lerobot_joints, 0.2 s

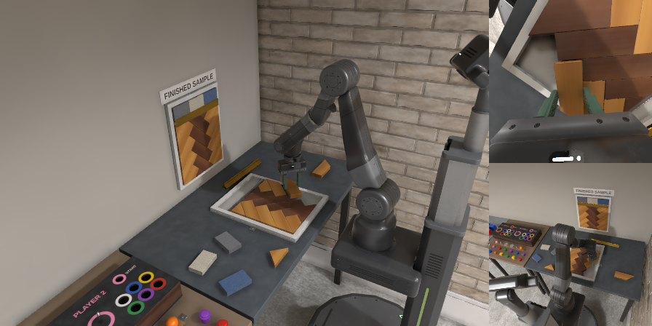R joints 6 31 106 0 44 -140, 441 -108 63, 0 0 -100, 71 70 -1, 49. Torso joints 407. Base. Camera -152 1126 946, 49 -72 -49, -84 -54 -5
{"j1.pos": 6.1, "j2.pos": 30.9, "j3.pos": 105.5, "j4.pos": -0.4, "j5.pos": 43.7, "j6.pos": -140.4, "grip.pos": 44, "t1.pos": 407.0, "forward.pos": 0.0, "left.pos": 0.0, "turn_left.pos": 0.0}

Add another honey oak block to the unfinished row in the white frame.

{"j1.pos": 6.1, "j2.pos": 31.4, "j3.pos": 105.5, "j4.pos": -0.4, "j5.pos": 43.2, "j6.pos": -140.4, "grip.pos": 40, "t1.pos": 407.0, "forward.pos": 0.0, "left.pos": 0.0, "turn_left.pos": 0.0}
